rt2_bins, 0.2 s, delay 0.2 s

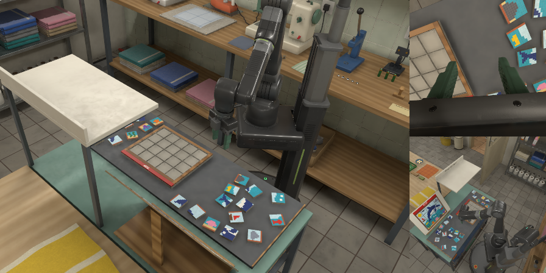R 264 347 186, 0 -1 -100, -61 80 -1, 56. Base. Camera 359 1421 1081, -2 -77 -63, -100 -2 6

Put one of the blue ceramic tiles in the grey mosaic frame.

0 112 151 102 128 128 160 125 128 128 128
